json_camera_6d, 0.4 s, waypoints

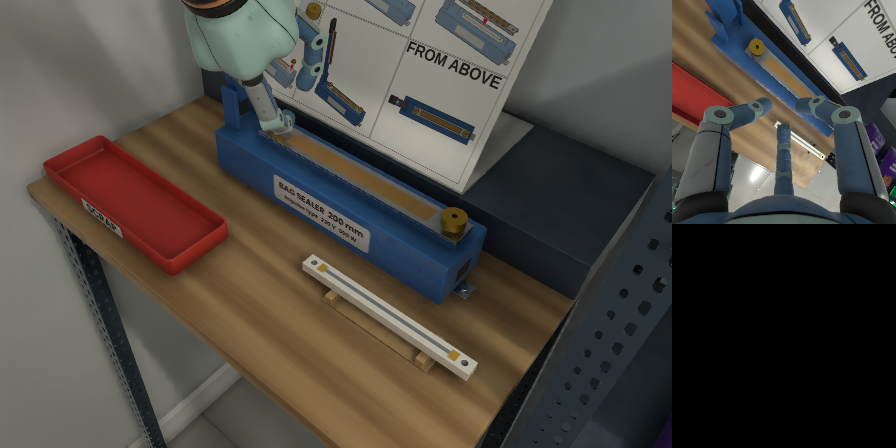R -52 -128 579, 23 34 91, 88 32 -34, 32, tips 0 -24 147, 21 12 146, -21 12 146. Base. Camera 517, 4 -72 -70
{"arm": {"position": [-0.052, -0.128, 0.579], "rotation": [0.410, -0.884, 0.222, 0.882, 0.323, -0.344], "gripper": 0.032, "thumb": [0.000, -0.024, 0.147], "index": [0.021, 0.012, 0.146], "middle": [-0.021, 0.012, 0.146]}, "base": [0.000, 0.000, 0.000]}

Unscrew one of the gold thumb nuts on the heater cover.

{"arm": {"position": [-0.052, -0.127, 0.579], "rotation": [0.414, -0.882, 0.227, 0.881, 0.326, -0.342], "gripper": 0.032, "thumb": [0.000, -0.025, 0.146], "index": [0.021, 0.012, 0.146], "middle": [-0.021, 0.012, 0.146]}, "base": [-0.002, -0.017, 0.000]}
